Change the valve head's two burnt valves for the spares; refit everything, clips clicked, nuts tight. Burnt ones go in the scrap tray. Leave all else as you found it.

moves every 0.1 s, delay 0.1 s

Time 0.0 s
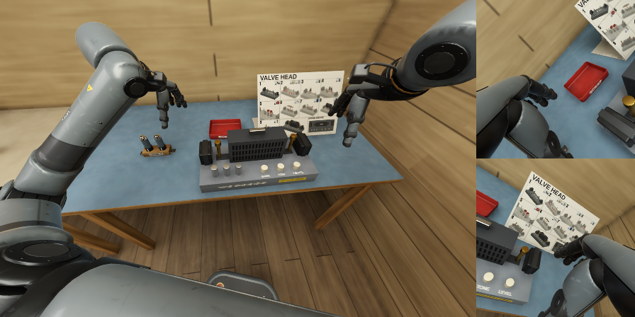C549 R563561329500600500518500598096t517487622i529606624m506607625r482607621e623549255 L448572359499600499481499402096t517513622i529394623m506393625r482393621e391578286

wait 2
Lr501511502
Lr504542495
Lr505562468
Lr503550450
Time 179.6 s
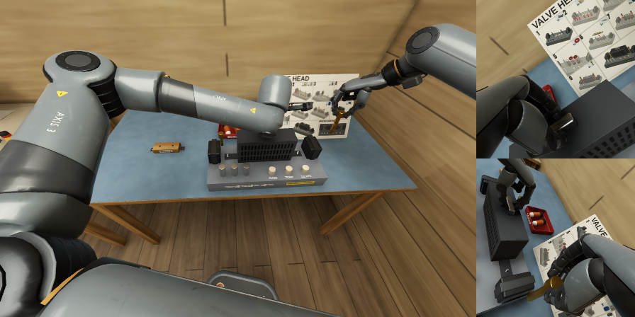C549 R585576366500600500430500571015t516533623i525563624m506565624r486543556e618537264 L526594364506600501504501400014t516470624i525439625m506440625r486457557e435532320

R479507498500517500500t505533484i498480492m500481490 L500500499t500501500i500497500m500497500
R479506498501516500500 L500496500t501507500i501492500m500492500r500501504
R479507498501517500500 L500491500m500492500r500502506
R479507499500517500500e499495499 L499485499r500502507
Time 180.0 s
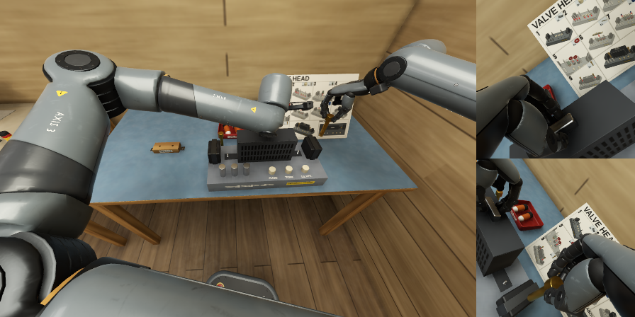C549 R575580366500600500453500588015t516532623i525563624m506564624r486543556e620536261 L526592364506600501504500400027t517475624i525432625m506432625r487458560e435531319

R481507499500517500500 L497481500500501500500t500501500i500499500m500499500r500501505
R482507499500517500500 L486480508500504500500t500501500i500498500m500498500r500501504
R483508498501516501500 L472482516500507501500e473491491
R483513499501513501500 L461491522500510502500e465494488
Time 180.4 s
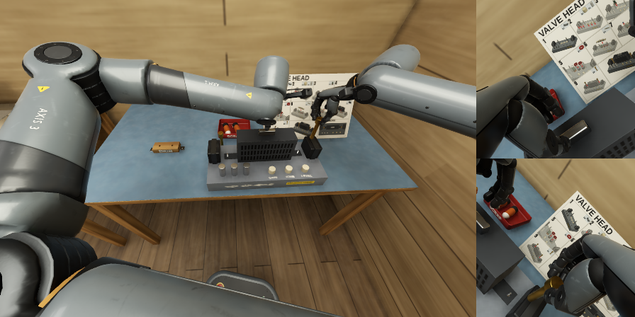C549 R568583365500600500476500597015t516532623i525563624m506564624r486543556e618535262 L520584367505600500499500400031t517477624i526429625m506429625r487460566e429528317

R483520499500510500500 L456500524500511502500
R489529499 L455510525500511502500
R495534500500502500500 L457516525500511501500
R499524500 L460523524501510501500
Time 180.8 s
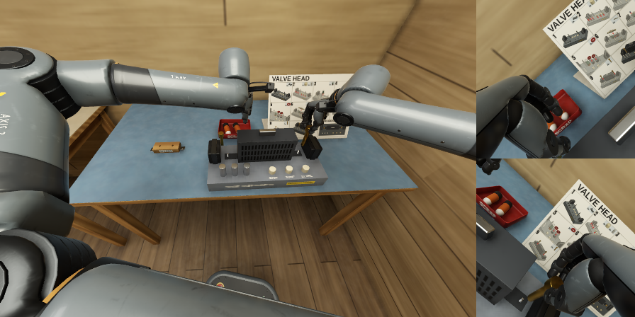C549 R563594365500600500485500599015t516532623i525563624m506564624r486543556e618539265 L502587378503600499482500402032t517477623i526429625m506429625r487460566e415530312

R501509500500500500500 L462528522501509502500e479510490
R500500499 L463531520500509502500e484509492
L465533519500509501500e486511493
L470537517501507501500e490514496
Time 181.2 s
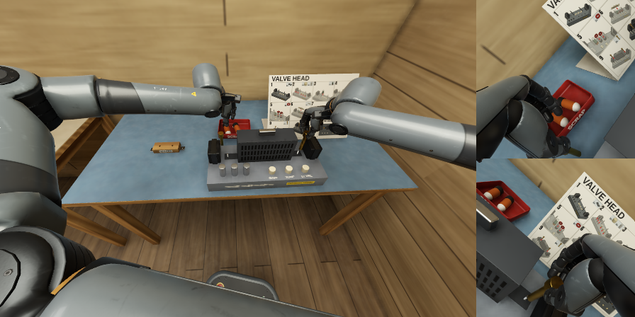C549 R563597365500600500485500599015t516532623i525563624m506564624r486543556e618540265 L488599386500600500470500405032t517477624i526429625m506429625r487460566e409534309

L477536513501505501500e495514499
L488523507500503500500
hold
hold
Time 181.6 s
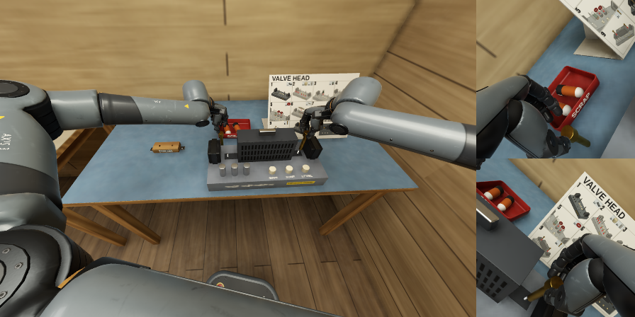C549 R563596364500600500485500599015t516532623i525563624m506564624r486543556e618540265 L480610390500600500463500407032t517477624i526429625m506429625r487460566e406539308

hold
R499501500501500500500t505532486i499481493m500482492 L499510499
R497503500501500499500t505529488i499483494m500484493 L499520499t500497500i500504500m500504500
R497504500501500499500t504527489i499484494 L499519500t500495500i499506500m500506500
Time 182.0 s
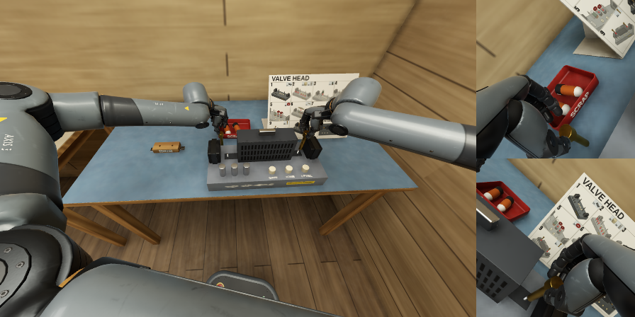C549 R562597365500600501485499599015t517532623i525563624m506564624r486543556e618541265 L480614390500600500464500407031t517477624i526430625m506429625r487460566e406541308

R497504500502500499500t504526490m500485493 L500512500t500495500i499506500m500506500
R499505500t504525491i499485495m500486494 L500507500t500496500i499506500m500506500
R500506501 L500505499t500496500i499506500m500506500
R500506501t503525491i499486495m500487494 Lt500501500i500501500m500506500
